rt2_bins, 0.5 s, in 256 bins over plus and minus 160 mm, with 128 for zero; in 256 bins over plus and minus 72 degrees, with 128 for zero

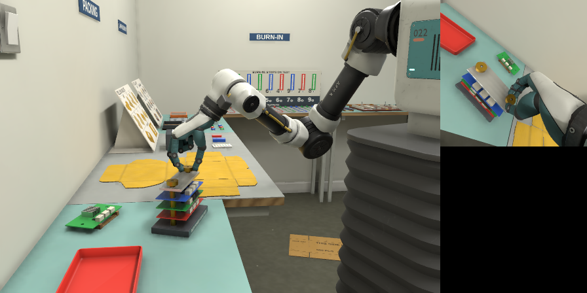R 429 -366 929, -1 -1 -100, 92 -39 0, 19, tips 17 30 124, 24 64 125, 6 64 125, -10 41 58, -21 41 53. Base. Camera 757 499 1190, -42 -88 -22, -90 43 0

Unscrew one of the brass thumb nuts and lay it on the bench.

0 127 128 128 129 128 206 245 126 128 128 128 126 128 128 128 128 127 129 127 128 129 127 128 128 128
